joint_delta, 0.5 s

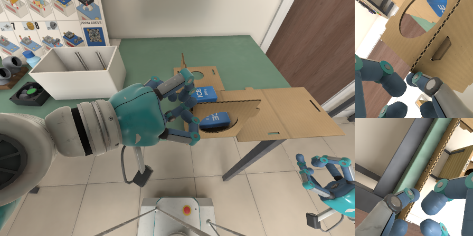R joints -25 34 -24 78 -1 51 31, 267 -313 -18, 86 52 1, 10 -18 98, 6, tips 0 0 123, 19 0 91, 0 19 91, -19 0 91. L joints -20 1 -34 124 -146 46 128, 306 -22 147, 54 -79 -30, -4 33 -94, 3, tips 0 -3 122, 19 0 91, 0 -19 91, -19 0 91. Torso joints 539. Base. Head 0 54. Camera 147 1 322, 58 0 -81, 0 -100 0

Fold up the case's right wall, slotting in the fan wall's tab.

R551488492510500440512499t500500500i501500500m500500500r500500500 L501500500488499499498527t500528510i499500501m500500501r500500500 B500500500 E500500
